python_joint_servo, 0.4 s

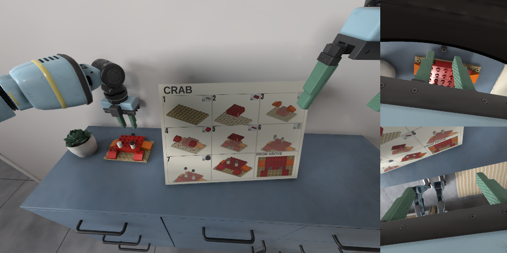R joints 155 48 -84 104 -63 111 -118, 458 -242 306, 0 0 -100, 0 -100 0, 110. L joints 133 35 -103 72 98 -83 32, 645 265 60, 1 0 -100, -7 -100 0, 34. Torso joints 253. Base. Camera 242 4 438, 73 4 -68, 5 -100 0
right.servo_j([2.712, 0.836, -1.466, 1.814, -1.099, 1.937, -2.056])
right.gripper.move(0.110)
left.servo_j([2.328, 0.613, -1.794, 1.258, 1.706, -1.453, 0.553])
left.gripper.move(0.034)
torso.move(0.253)
base.move(0.000, 0.000, 0.000)

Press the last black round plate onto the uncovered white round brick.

left.servo_j([2.293, 0.615, -1.797, 1.262, 1.685, -1.421, 0.559])
